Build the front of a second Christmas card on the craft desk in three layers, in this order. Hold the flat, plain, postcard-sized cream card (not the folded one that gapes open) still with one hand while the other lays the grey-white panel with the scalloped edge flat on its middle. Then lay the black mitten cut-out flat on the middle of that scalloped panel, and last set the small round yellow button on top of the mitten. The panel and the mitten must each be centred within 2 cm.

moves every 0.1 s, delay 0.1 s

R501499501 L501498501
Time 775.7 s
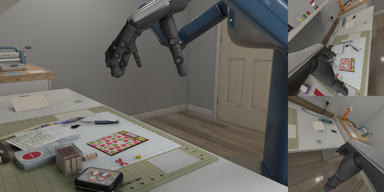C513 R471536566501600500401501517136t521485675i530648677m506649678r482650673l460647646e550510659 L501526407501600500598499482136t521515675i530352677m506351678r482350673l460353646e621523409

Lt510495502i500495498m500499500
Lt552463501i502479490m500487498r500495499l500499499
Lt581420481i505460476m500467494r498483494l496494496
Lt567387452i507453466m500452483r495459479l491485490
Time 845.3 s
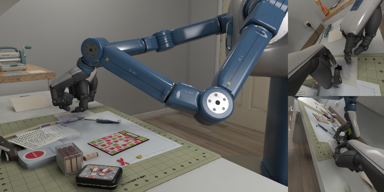C513 R433577512496599484479483404000t547610634i541656672m507557591r486553583l469553577e527507615 L427574478498600501595502468011t524457655i525410656m509438605r486443594l470445585e553559444

hold
hold
hold
Lt500499500
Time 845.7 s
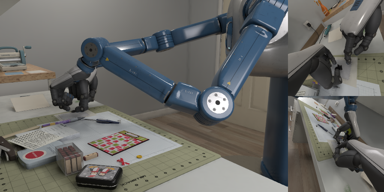C513 R433577512496599484479483404000t547610634i541656672m507557591r486553583l469553577e527507615 L427574478498600501595502468011t525456655i525410656m509438605r486443594l470445585e553559444

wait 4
R502497501 L500500501t499500500
R502493501 L500502502
R501491499 L500503503
R500491496i500501500 L499504503t500501500
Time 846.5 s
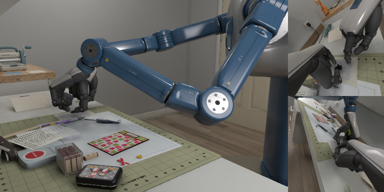C513 R433576512496599484479484404000t547610634i541654673m507557591r486553584l469553577e527506615 L427575478498600501595502468010t524456655i525410656m509438605r486443594l470445585e553560444

R499493493i500502499 L499503502
R498496490 L500502501
R497498489 L501501501
R498499489 L501500501
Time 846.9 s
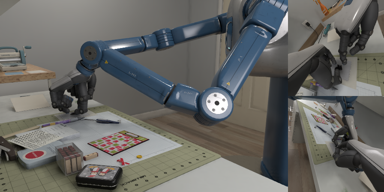C513 R432574509497599485479484404000t547610634i541655672m507557591r486553583l469553577e527505609 L426577479498600501595502468011t524457655i525410656m509438605r486443594l470445585e553560445

R499499492
R501499496
R502499499
hold
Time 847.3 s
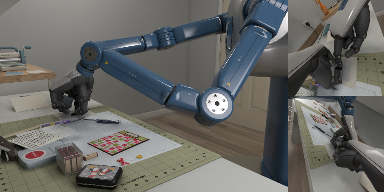C513 R430575505497599485479484404000t547610634i541656672m507557591r486553583l469553577e528504601 L426577479498600501595502468011t524457655i525410656m509438605r486443594l470445585e554560445

Lt501500500
hold
hold
hold
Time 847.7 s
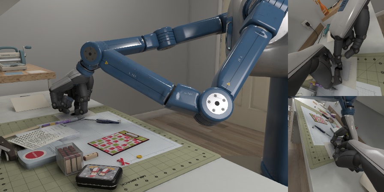C513 R430575505497599485479484404000t547610634i541656672m507557591r486553583l469553577e528504601 L426577479498600501595502468011t525457655i525410656m509438605r486443594l470445585e554560445

Lt500499500
R503497502
hold
hold
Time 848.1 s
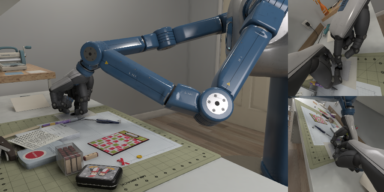C513 R430575505496599485479484404000t547610634i541656672m507557591r486553583l469553577e528504601 L426577479498600501595502468010t525456655i525410656m509438605r486443594l470445585e554560445

hold
R502498500 Lt499500500
R501498499
R502499499 L501499501
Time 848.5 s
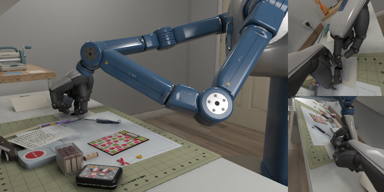C513 R430575505496599485479484404000t547610634i541656672m507557591r486553584l469553577e528504600 L426577479498600501595502468010t524456655i525410656m509438605r486443594l470445585e554560445

R503500500 Lt500501500
R503501500 L501499501
R503502501
R503502502
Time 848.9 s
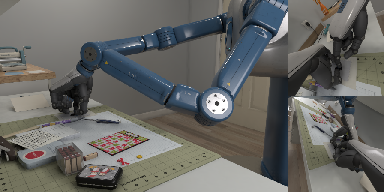C513 R429576504497599484479484404000t547610634i541656672m507557591r486553583l469553577e528504597 L426577479498600501595502468011t524457655i525410656m509438605r486443594l470445585e554560445

R503502502
R503502502
R504497502
Lt501499500
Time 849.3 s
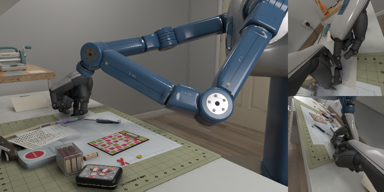C513 R429577504497599484479483404000t547610634i541657672m507557591r486553584l469553577e529504596 L426578479498600501595502468011t524457655i525410656m509438605r486443594l470445585e554560445

L501498501
Ri500499501
hold
hold
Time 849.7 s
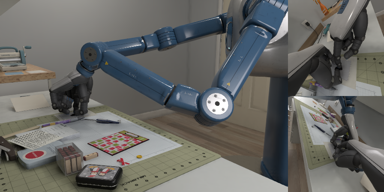C513 R429576504496599484479484404000t547610634i541656672m507557591r486553584l469553577e528504597 L426578479498600501595502468011t524457655i525410656m509438605r486443594l470445585e554560445

hold
R503499502 Lt501499499
hold
R504499501
Ri499499500 Lt500499499
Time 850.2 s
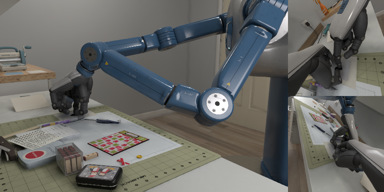C513 R429577504497599484479484404000t547610634i541656673m507557591r486553583l469553577e529504597 L426578479498600501595502468011t524457655i525410656m509438605r486443594l470445585e554560445

hold
hold
Lt500501499i499498500
Lt500505499i499495500
Lt500508500i499493500
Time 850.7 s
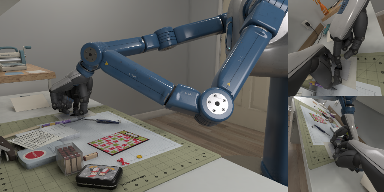C513 R429577504496599484479484404000t547610634i540656672m507557591r486553583l469553577e529504597 L426578479498600501595502468011t524457655i525410656m509438605r486443594l470445585e554560445

R503500502 Lt500508500
R503499502i500499501 Lt500506500
hold
R504499502i500498501
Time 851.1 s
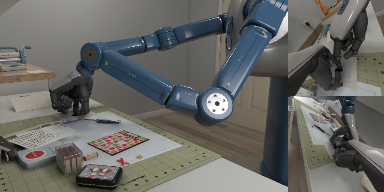C513 R429577504497599484479484404000t547610634i541657672m507557591r486553584l469553577e529504596 L426578479498600501595502468023t524465654i524403656m509438605r486443594l470445585e554560445

hold
Lt500500499
Lt500499500
Ri499497501 Lt500498500
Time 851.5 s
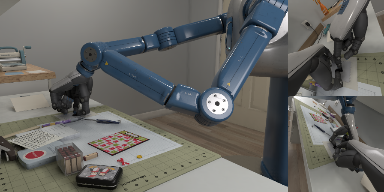C513 R429577504496599484479484404000t547610634i541657672m507557591r486553583l469553577e529504596 L426578479498600501595502468025t524467654i524403656m509438605r486443594l470445585e554560445

R504498502500500500500
R504496502 Lt500498500
R504495502501501501500 Lt500498500
R505495500 Lt500498500
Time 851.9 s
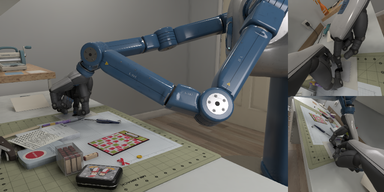C513 R429577504497599483479483404000t547610634i540655673m507557591r486553584l469553577e529504597 L426578479498600501595502468023t524465655i524403656m509438605r486443594l470445585e554560445

R507497498501500500500i501499500
R507498497 Lt500498499
R506500498i501500499
R504501500i501501499
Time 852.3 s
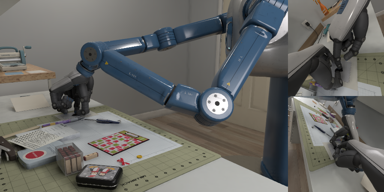C513 R431576503496599485478484404000t547610634i541654673m507557591r486553583l469553577e528504599 L426577479498600501595502468022t524464655i524403656m509438605r486443594l470445585e554560445

R503501501
Ri501499501
hold
Ri500499501
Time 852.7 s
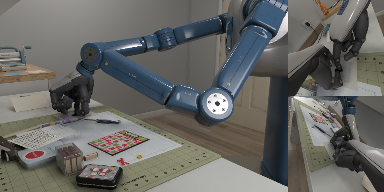C513 R431577503496599484478484404000t547610634i541655672m507557591r486553584l469553577e528505599 L426578479498600501595502468022t523464655i524403656m509438605r486443594l470445585e554560445

Ri500501500
hold
R504500501
R504501501
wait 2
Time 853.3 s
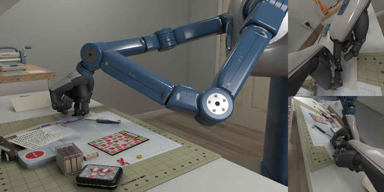C513 R431577503496599484478484404000t547610634i541656672m507557591r486553584l469553577e528505599 L426578479498600501595502468022t523464655i524403656m509438605r486443594l470445585e554560445

hold
R504501501
hold
Lt501498499
hold
Lt502498499
hold
L502497500
R503501501 L503497500
L504497500
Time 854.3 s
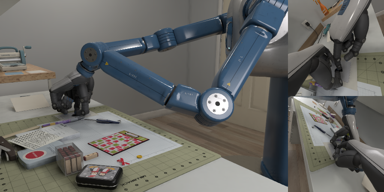C513 R431577503496599484478483404000t547610634i541656672m507557591r486553584l469553577e528505599 L426578479498600501595503468022t524464655i524403656m509438605r486443594l470445585e554561445

R504501501i500499500 L504498500
L504498500
Ri500498501 L504498500
R503501502 Lt501500500
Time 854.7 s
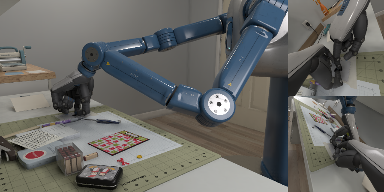C513 R431577502496599484479483404000t547610634i541657671m507557591r486553583l469553577e528506599 L427577478497600501595503468021t524462654i524403656m509438605r486443594l470445585e555561444

Ri499497501
Ri499496501 Lt500501500
R503502502 Lt499501500
R503502502i499496502
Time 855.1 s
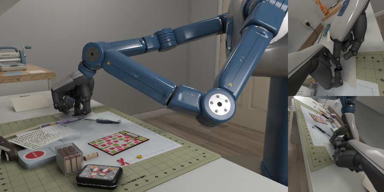C513 R431577502496599484479483404000t547610634i541657671m507557591r486553583l469553577e529506598 L428577478498600501595502468021t525463654i524403656m509438605r486443594l470445585e555561444

hold
Ri499495502
R503500502i499495502 L501497501
R503499502 L501494501
R503496503i499495502 L501489501
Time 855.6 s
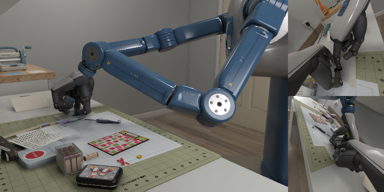C513 R431577502496599483479483404000t547610634i541657672m507557591r486553583l469553577e529506599 L428577478498600501595502468021t524463654i524403656m509438605r486443594l470445585e555561444

R504493504 L501485500
R504490506 L501483501
R504488509 L501482501
R504487512i501503499 L501483501
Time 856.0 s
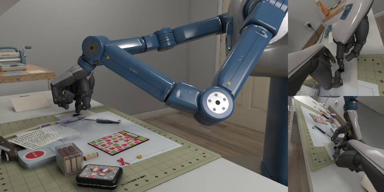C513 R431575504496599485478484404000t547610634i540652674m507557591r486553584l469553577e528505602 L428572478498600501595502468021t524463654i524403656m509438605r486443594l470445585e553559443

R505487512 L501486501
R504491508 L501491501
R502496504i500501499
hold
